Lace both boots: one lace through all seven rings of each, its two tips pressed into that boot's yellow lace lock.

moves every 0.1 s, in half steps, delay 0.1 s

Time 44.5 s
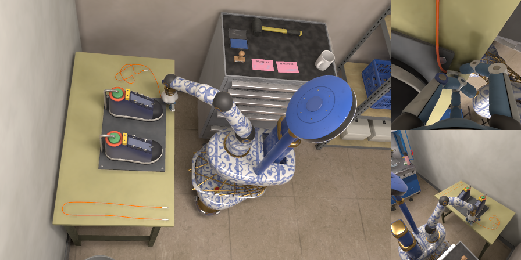C561 R544984539506600499599494487025t500528603i515508632m485509632e599888495

hold
hold
hold
Rt500500501i492496502m508496502
Ri491495500m509495500
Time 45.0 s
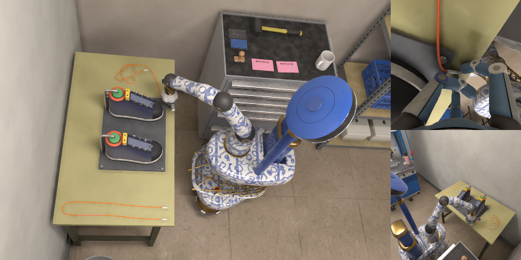C561 R544984539506600499599494487026t500528600i515508633m485509633e599888495

Rt500500502i491495499m509495499
Ri489494495m511494495
Ri489494495m511494495
Rt500500498m511495494
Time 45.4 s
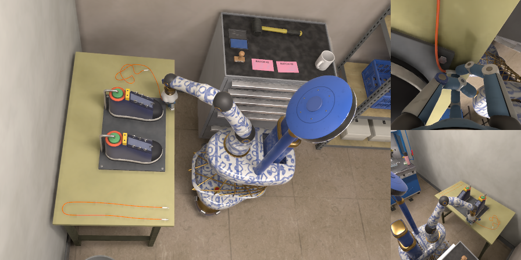C561 R544984539506600499599494487014t500528603i508503633m492503634e599888495

Ri490497495
Ri490499494m511498494
Rm511499494
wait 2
R500492500
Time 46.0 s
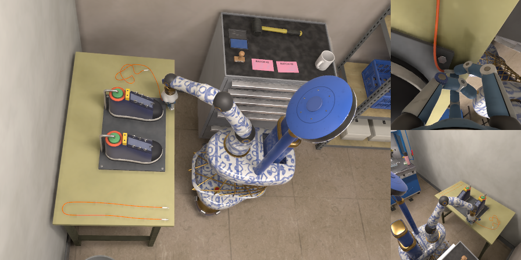C561 R544984539505600499599495487012t500528600i507501634m492501634e599888495

R498480504500498500500
R491462517499492499500
R483446535499486499500
R472438555500478500500
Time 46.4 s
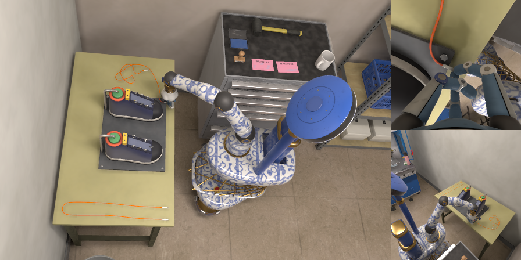C561 R543979541506600499599494490011t500528601i507501634m494501634e600887495

R463436572500472500500
R458438579500468500500
R461442576500470500500
R472456558500478500500
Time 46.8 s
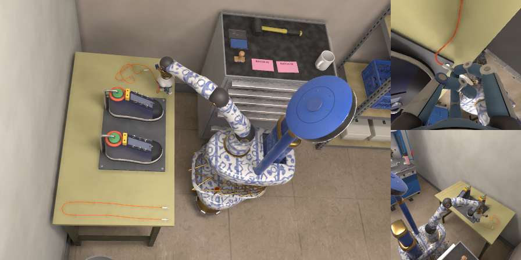C561 R536965555506600500599494510011t500528600i507501634m494501634e594892504

R481472539500484500500
R491486519
hold
hold
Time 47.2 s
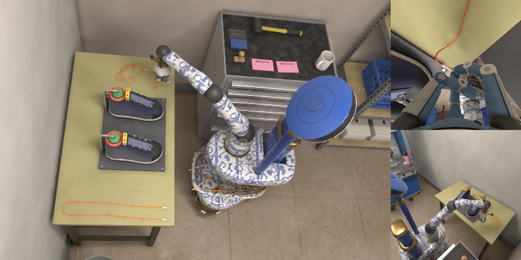C561 R531958564506600501597494522011t500528600i507501634m494501634e590898511

hold
R494514505
R485530514
R479554525
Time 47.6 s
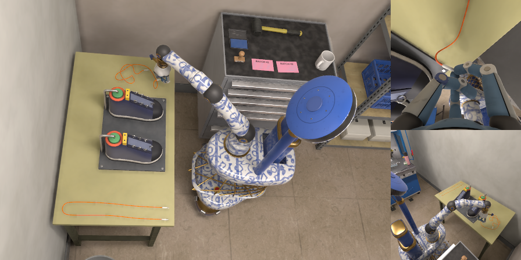C561 R531959564506600501597494522011t500528601i507501634m494501634e589899512

R476572530
R478576526
R481568515500500503500
R479550492
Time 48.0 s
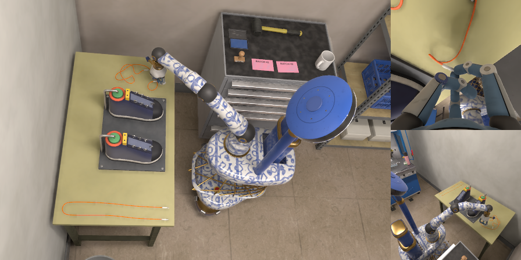C561 R526973570507600501597493522011t500528600i507501634m494501634e583907517

R474534472
R473522465
R477516469
R485510481
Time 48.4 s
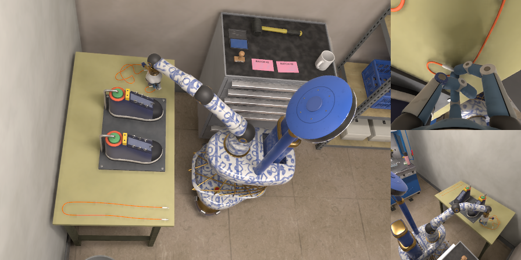C561 R521982566505600501597494522011t500528601i507501634m494501634e580910515

R495506491
hold
R500502500
hold
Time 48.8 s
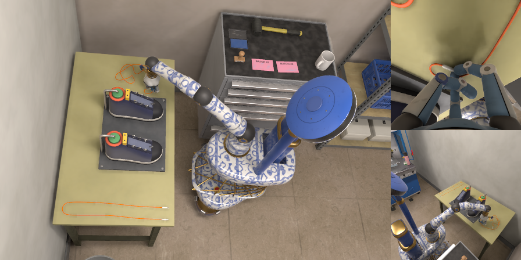C561 R519984563505600501597495522011t500528600i507501634m494501634e579911514

hold
Ri495500497m505499497
Ri499500500m501500500
Rt500499500i501501500m499501500
R500500500t500498501i502501500m498501500
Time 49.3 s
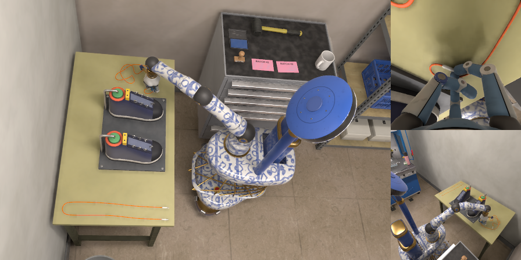C561 R519984563505600501597495522011t500528601i507501634m494501634e579911514

R500494500t500497501i502502500m498502500
R500486500500498500500t500495504i502502500m498502500
R501476501500492500500t500482517i506505499m494505499
R500470500500482500500t500468525i509507499m491507499
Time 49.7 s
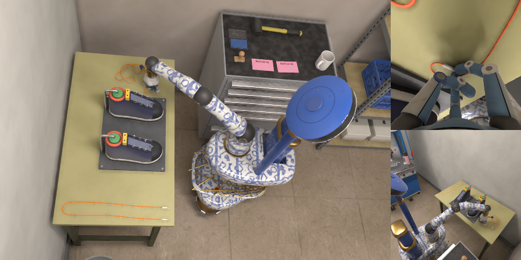C561 R519982563505600501597495523012t500525602i509502634m492503634e580911514

R497476500497462500500t500471521i506506499m493505499
R496486498496440501500t500476514i502503500m497503500
R496494498496424504500t500486508
R496496498496414504500t500491505
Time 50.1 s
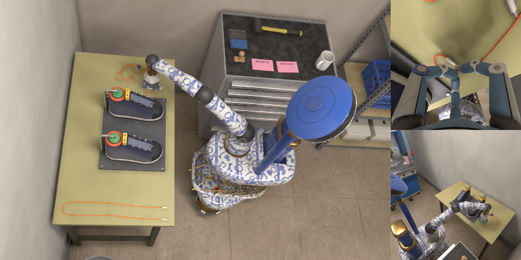C561 R518978563505600501587496549013t500493627i516509633m484508633e581909515

R496498498496412504500t500495503
R494498497496410504500
R496498498497410503500
R494498500498410504500t500499500
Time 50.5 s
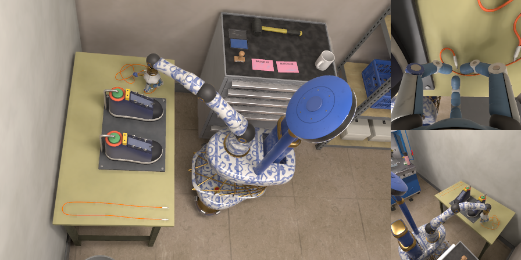C561 R517977562501600500538500592018t500483633i515508633m485509633e583907517

R496498498498410504500
R496498498500410506500
R494498500500410506500
R496498498501412504500
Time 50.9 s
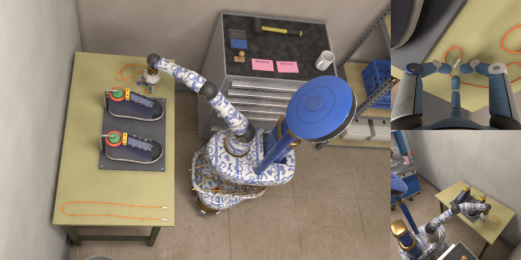C561 R516977562498600500471500596019t500483633i515508633m485509633e586906520

R494498497501412504500
R496498498503410506500
R496498498503410506500
R496498498503412506500
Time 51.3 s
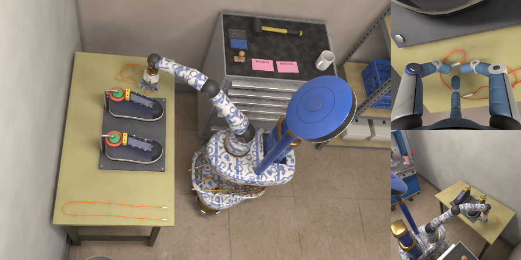C561 R515976562495600499417496556019t500483633i515508633m485509633e588905523

R493498498504416504500
R496498498505422506500
R497500500504440504500
R499498499503462503500
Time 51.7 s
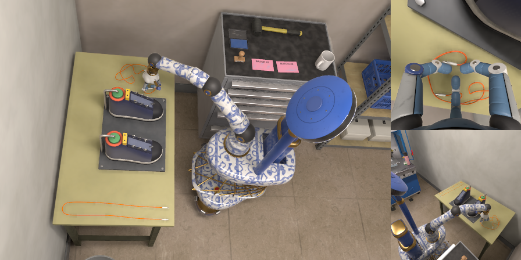C561 R514976561492600498400492495019t500483633i515508633m485509633e590904525

R499500499501482501500
hold
hold
hold
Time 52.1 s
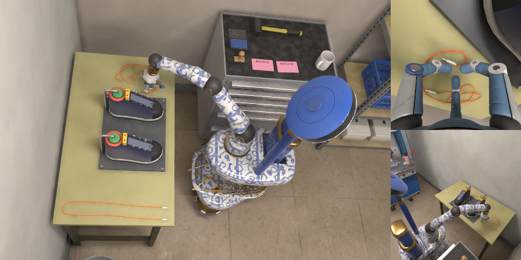C561 R513976561491600498403491477019t500483633i515508633m485509633e591904526

R500500500
hold
hold
Rt500503504
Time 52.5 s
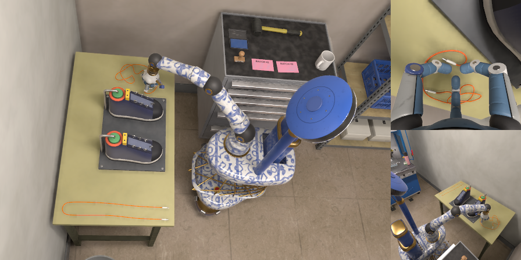C561 R513976561491600498403491478019t500483633i515508633m485509633e591904526

Rt500510505
Rt500516497
Rt500522487
Rt500522486
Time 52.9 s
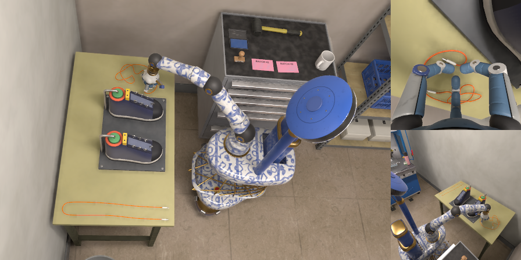C561 R513976561491600498403491478013t500491636i515508633m485509633e591904526

Rt500520484
Rt500517482
Rt500516480
hold
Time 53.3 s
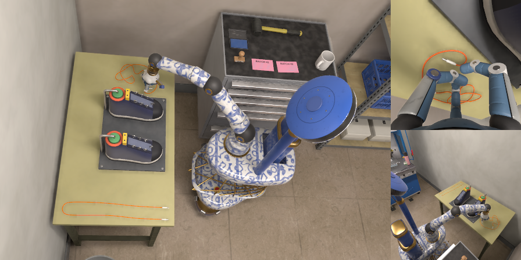C561 R513976561491600498403491478019t500518616i515508633m485509633e591904526

hold
R501506501
R503514503
R504522504499500499500
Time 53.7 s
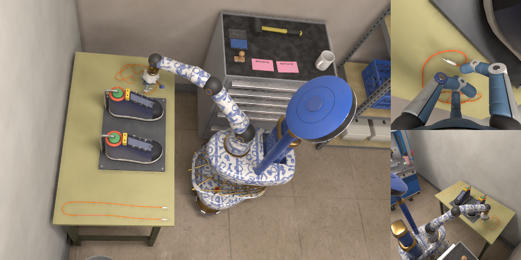C561 R513977562491600498403491478026t500528602i515508633m485509633e591904526

R504528504
R504528504
R504524502
R501518499
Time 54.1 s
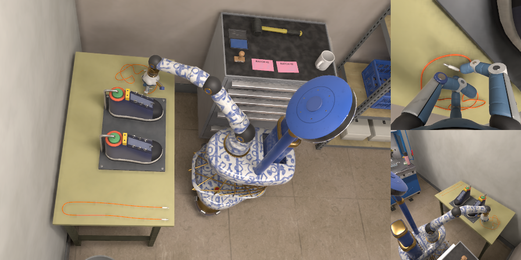C561 R514982563492600497403491478026t500528602i515508633m485509633e590905527

R500510500t500500499
R500506500t500500498
hold
hold
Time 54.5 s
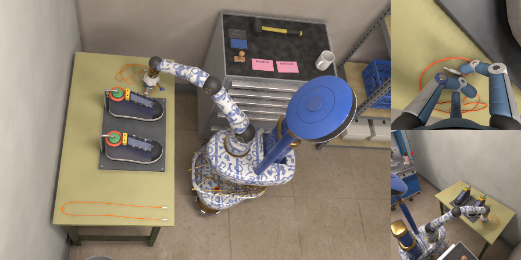C561 R514984563491600498403491478025t500528601i515508632m485508632e590906527

R501500499t500500501i501501501
R501496499
Rt500500502
hold
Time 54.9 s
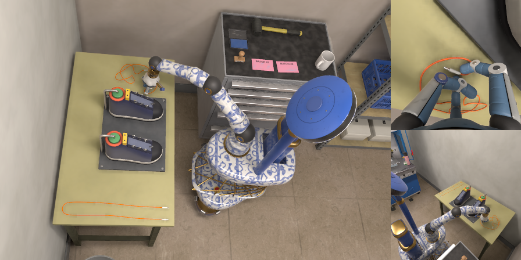C561 R515984563492600498403491478026t500528601i515509632m485509632e590906527

R500498500
hold
Rt500500499
Rt500500498
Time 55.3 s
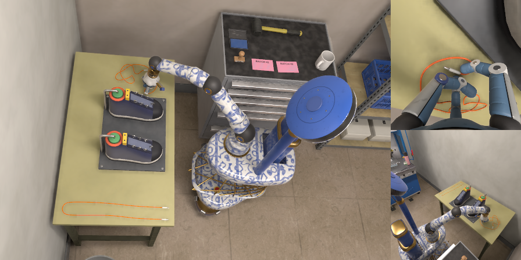C561 R515984562492600498403491478026t500528602i516509633m485509633e590906527

Ri492496502m508496502
Ri491495500m509495500
Ri491495499m509495499
Rt500500501i490494496m510494496
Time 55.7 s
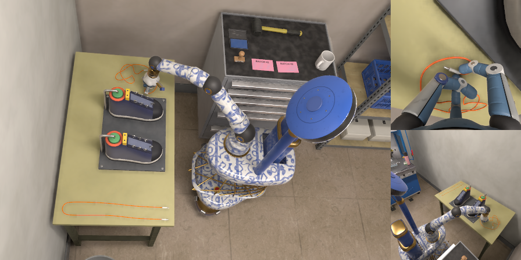C561 R514984562492600498403491478019t500528600i511506634m490506634e590905527

Rt500500502i489494495m511494495
hold
Ri489498495
Rm510498495
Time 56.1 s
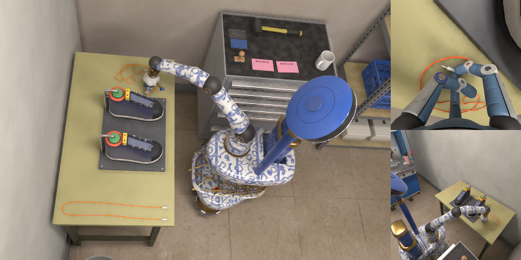C561 R514984562491600498403491478013t500528602i508501634m492501634e590905527

Rt500500498
Rm511499494
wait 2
R500492500500502500500
R500476497500506500500
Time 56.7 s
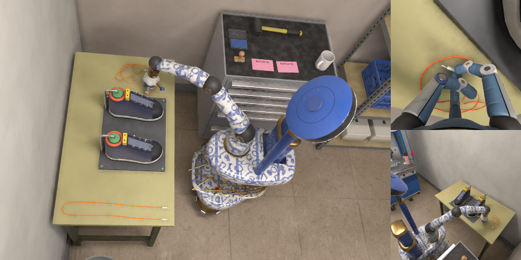C561 R514983562491600498403491478013t500528600i508501635m492501635e590905527

R496448490501520501500
R492422483500536503500
R490402474497552506500
R489390467495566507500
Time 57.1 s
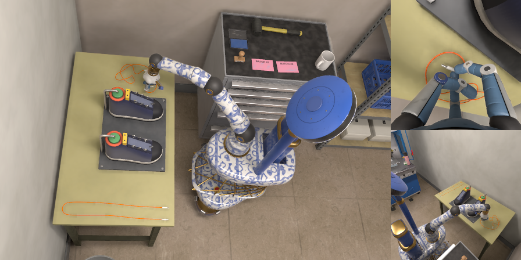C561 R514973560490599499401490493013t500528600i508501635m492501635e592902524

R488390457494574505500
R490402444493576507500
R495422426491576508500
R502438411491576508500
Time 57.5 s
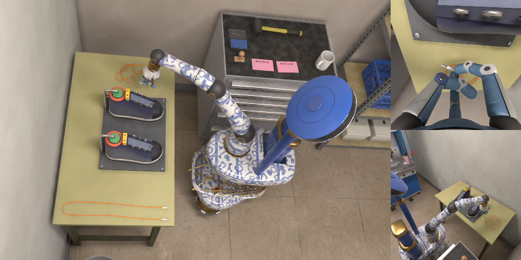C561 R511950551485599501412486545013t500528600i508501635m492501635e594896516

R504450401493574510500
R507460404492570512500
R513474426498556518500
R516490453508540523500
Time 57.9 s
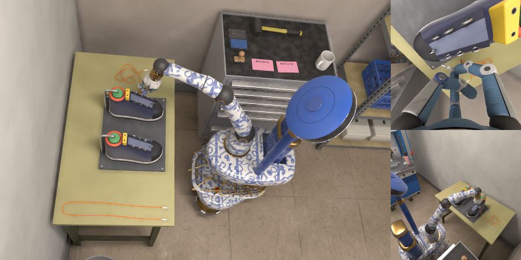C561 R512938530478597506450484585013t500528600i508501635m492501635e602887502

R522506483519524526500
R525520504527510529500
R528526515533504533500
R529528517533504533500
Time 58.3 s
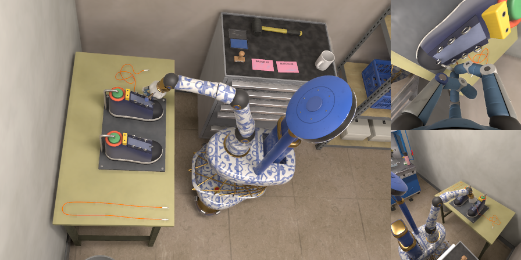C561 R516939526462590523474466590013t500528600i508501635m492501635e618878494

R528526515531504531500
R525524512529502528500
R518520508522502521500
R510514505515502513500
